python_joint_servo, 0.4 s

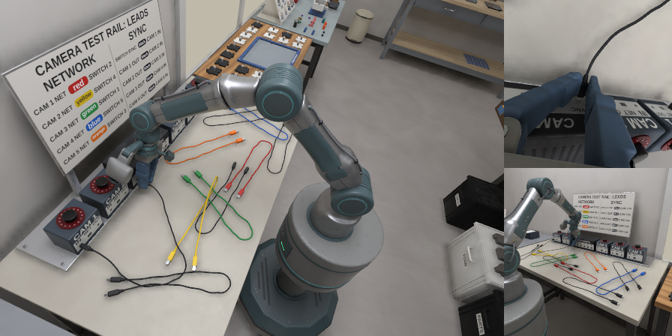R joints 12 41 82 17 54 0, 677 -76 47, 11 22 -97, 36 90 24, 11. Torso joints 56. Base. Camera 483 512 842, -16 -65 -74, -98 5 17
arm.servo_j([0.208, 0.716, 1.436, 0.296, 0.946, 0.003])
arm.gripper.move(0.011)
torso.move(0.056)
base.move(0.000, 0.000, 0.000)

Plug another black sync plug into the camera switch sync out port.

arm.servo_j([0.209, 0.737, 1.398, 0.291, 0.954, 0.008])
arm.gripper.move(0.000)
